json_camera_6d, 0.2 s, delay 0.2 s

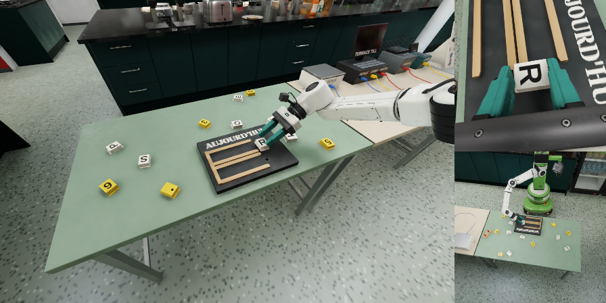R 143 -50 627, -72 64 26, -37 -68 63, 43. Base. Head -29 47. Camera 496, 0 -68 -73
{"arm": {"position": [0.143, -0.050, 0.627], "rotation": [-0.583, -0.361, -0.728, -0.370, -0.680, 0.634], "gripper": 0.043}, "base": [0.000, 0.000, 0.000], "head": [-0.506, 0.821]}

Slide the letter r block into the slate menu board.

{"arm": {"position": [0.136, -0.053, 0.649], "rotation": [-0.581, -0.358, -0.731, -0.378, -0.677, 0.631], "gripper": 0.034}, "base": [0.000, 0.000, 0.000], "head": [-0.506, 0.821]}
